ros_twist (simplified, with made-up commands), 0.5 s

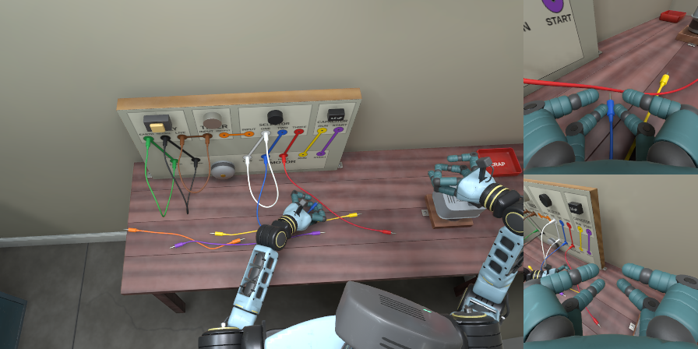R 469 -291 1140, 79 45 -43, 50 -87 0, 25, tips 19 -21 109, 19 21 110, -19 17 131, -19 -16 131. L 519 -30 828, 61 -67 -42, -74 -67 0, 25, tips 19 20 109, 19 -21 109, -19 -11 132, -19 11 133. Base. Camera 29 167 1996, 46 -3 -89, -6 -100 0

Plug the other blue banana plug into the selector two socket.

right_twist: {linear: {x: 0.000, y: 0.000, z: 0.000}, angular: {x: 0.00, y: 0.00, z: 0.00}}
right_gripper: {position: 0.025}
right_thumb: {thumb_x: 0.000, thumb_y: 0.000, thumb_z: 0.000}
right_index: {index_x: 0.000, index_y: 0.000, index_z: 0.000}
right_middle: {middle_x: 0.000, middle_y: 0.000, middle_z: 0.000}
right_ring: {ring_x: 0.000, ring_y: 0.000, ring_z: 0.000}
left_twist: {linear: {x: -0.063, y: 0.063, z: 0.068}, angular: {x: 0.01, y: 0.00, z: 0.01}}
left_gripper: {position: 0.025}
left_thumb: {thumb_x: 0.000, thumb_y: 0.000, thumb_z: 0.000}
left_index: {index_x: 0.000, index_y: 0.000, index_z: 0.000}
left_middle: {middle_x: 0.000, middle_y: 0.000, middle_z: 0.000}
left_ring: {ring_x: 0.000, ring_y: 0.000, ring_z: 0.000}
cmd_vel: {linear: {x: 0.000, y: 0.000}, angular: {z: 0.000}}
